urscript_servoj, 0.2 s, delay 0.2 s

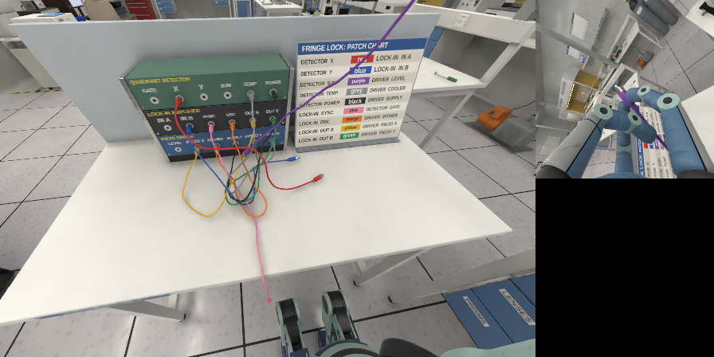R joints -42 -13 59 -103 109 -122, 339 -121 1429, 30 -94 -15, -4 14 -99, 19, tips 0 28 102, 11 5 145, -12 5 145. Torso joints 36. Base. Head -9 49. Camera 96 198 1276, 65 -10 -75, -15 -99 0
servoj([-0.7289, -0.2307, 1.0318, -1.7987, 1.9022, -2.1279])
rq_move(220)
set_thumb([0.000, 0.028, 0.102])
set_index([0.011, 0.005, 0.145])
set_middle([-0.012, 0.005, 0.145])
set_torso([0.036])
set_base([0.000, 0.000, 0.0000])
set_head([-0.1501, 0.8514])

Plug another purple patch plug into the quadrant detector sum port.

servoj([-0.7138, -0.2519, 1.0366, -1.7947, 1.8770, -2.1477])
rq_move(248)
set_index([-0.003, 0.004, 0.138])
set_middle([0.002, 0.003, 0.138])
set_head([-0.1529, 0.8509])
